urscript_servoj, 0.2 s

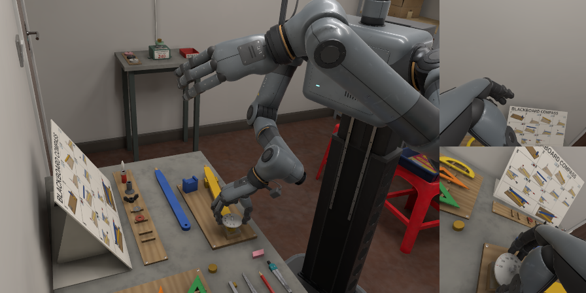R joints 8 16 -56 103 -21 -99 98, 440 -75 68, 1 0 -100, 73 -68 0, 54, tips 18 10 124, 27 81 125, 6 80 124, -14 42 57. L joints 63 46 -24 86 -97 67 -129, 612 1 558, -10 -76 -64, -99 12 2, 96, tips 17 13 122, 29 -106 124, 6 -107 125, -18 -107 121. Torso joints 754. Camera 1057 527 791, -59 -64 -49, -76 65 6
servoj([0.1365, 0.2863, -0.9791, 1.7893, -0.3749, -1.7361, 1.7177]) # right
rq_move(113) # right
set_thumb([0.018, 0.010, 0.124]) # right
set_index([0.027, 0.081, 0.125]) # right
set_middle([0.006, 0.080, 0.124]) # right
set_ring([-0.014, 0.042, 0.057]) # right
servoj([1.0912, 0.7960, -0.4137, 1.5020, -1.6894, 1.1743, -2.2455]) # left
rq_move(0) # left
set_thumb([0.017, 0.013, 0.122]) # left
set_index([0.029, -0.106, 0.124]) # left
set_middle([0.006, -0.107, 0.125]) # left
set_ring([-0.018, -0.107, 0.121]) # left
set_torso([0.754])

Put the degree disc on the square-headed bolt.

servoj([0.1339, 0.2860, -0.9808, 1.7761, -0.3760, -1.7221, 1.7248]) # right
rq_move(152) # right
set_thumb([0.019, 0.020, 0.123]) # right
set_index([0.027, 0.076, 0.125]) # right
set_middle([0.006, 0.076, 0.124]) # right
set_ring([-0.013, 0.042, 0.057]) # right
